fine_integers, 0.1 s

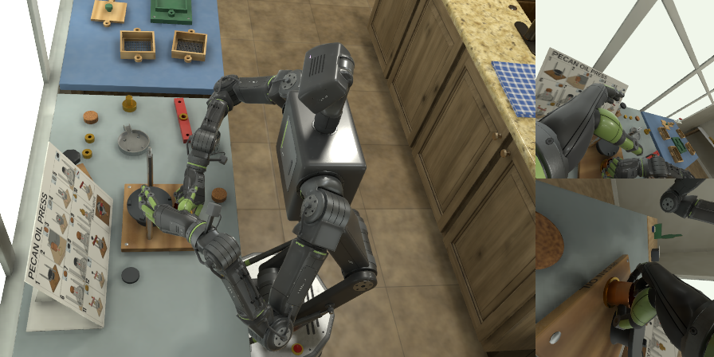R 387 -2 43, 59 20 -78, -33 94 0, 27, tips 16 18 107, 16 75 107, 6 45 63, -10 43 56, -22 42 51. L 421 171 370, 3 -98 -21, -100 -3 2, 96, tips 15 12 123, 21 -106 124, 4 -106 125, -13 -107 122, -28 -104 102. Base. Camera 441 1003 1447, -18 -62 -77, -98 11 15
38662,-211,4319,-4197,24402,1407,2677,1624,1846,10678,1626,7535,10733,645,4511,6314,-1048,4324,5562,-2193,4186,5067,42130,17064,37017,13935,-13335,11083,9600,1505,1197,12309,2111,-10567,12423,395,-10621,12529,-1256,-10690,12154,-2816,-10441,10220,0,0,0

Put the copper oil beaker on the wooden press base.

38725,-257,4223,-4199,24400,1396,1145,1623,2146,10580,1725,7134,10633,640,4512,6304,-1072,4359,5538,-2150,4181,5065,42117,17045,37027,13939,-13340,11080,9600,1503,1195,12310,2112,-10563,12425,395,-10616,12531,-1257,-10692,12153,-2816,-10438,10222,-11,-10,2
